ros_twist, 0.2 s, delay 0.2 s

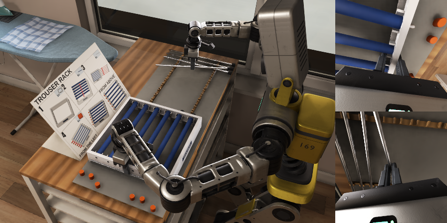R 493 -376 58, 0 0 -100, -29 96 0, 7. L 503 286 48, 0 0 -100, 1 100 0, 24. Base. Camera 67 906 1063, 29 -65 -70, -92 -39 -2

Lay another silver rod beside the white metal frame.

right_twist: {linear: {x: -0.013, y: 0.099, z: 0.003}, angular: {x: -0.02, y: 0.03, z: 1.01}}
right_gripper: {position: 0.000}
left_twist: {linear: {x: 0.000, y: 0.000, z: 0.000}, angular: {x: 0.00, y: 0.00, z: 0.00}}
left_gripper: {position: 0.000}
cmd_vel: {linear: {x: 0.000, y: 0.000}, angular: {z: 0.00}}
